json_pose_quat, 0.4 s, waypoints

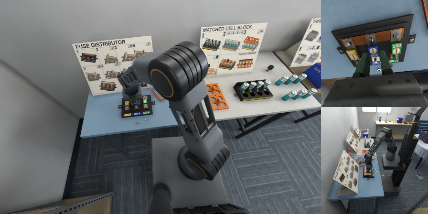R 394 281 57, -1 0 -100, 7 -100 0, 28. Base. Head -4 60. Camera 7 162 649, 50 -3 -87, -7 -100 0
{"arm": {"position": [0.394, 0.281, 0.057], "rotation": [0.000, -0.999, -0.035, 0.004], "gripper": 0.028}, "base": [0.000, 0.000, 0.000], "head": [-0.068, 1.048]}

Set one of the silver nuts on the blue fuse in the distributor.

{"arm": {"position": [0.320, 0.276, 0.055], "rotation": [-0.001, -0.999, -0.035, 0.004]}, "head": [-0.066, 1.047]}
